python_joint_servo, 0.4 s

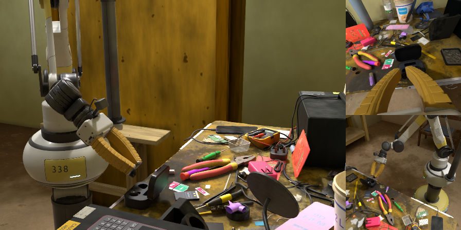R joints -5 28 138 43 63 116, 636 214 912, 40 65 -65, 85 -53 0, 13. Torso joints 9. Camera 1678 138 1366, -94 16 -29, 17 99 -1
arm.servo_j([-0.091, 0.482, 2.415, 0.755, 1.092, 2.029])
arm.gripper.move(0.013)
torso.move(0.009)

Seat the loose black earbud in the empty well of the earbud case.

arm.servo_j([-0.121, 0.516, 2.414, 0.743, 1.072, 2.054])
arm.gripper.move(0.011)
